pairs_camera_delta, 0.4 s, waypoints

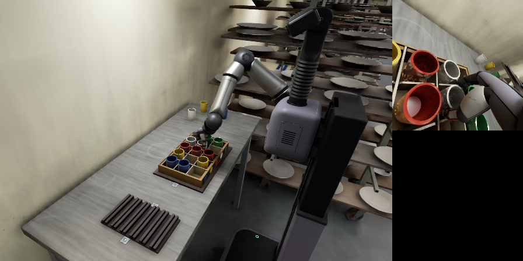R 28 65 1144, -3 86 51, -31 -49 81, 41, tips 13 11 104, 20 64 105, 5 65 105, -8 36 47. Base. Camera 696, 4 -86 -50

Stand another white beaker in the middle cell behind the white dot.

position x=+0 y=+0 z=+0 rotation rx=-0.1 ry=+0.0 rz=+0.0 grip=+21 thumb thumb_x=+0 thumb_y=-10 thumb_z=+0 index index_x=+0 index_y=+12 index_z=+0 middle middle_x=+0 middle_y=+11 middle_z=+0 ring ring_x=+0 ring_y=-1 ring_z=+5 | base forward=+0 left=+0 turn_left=+0.0
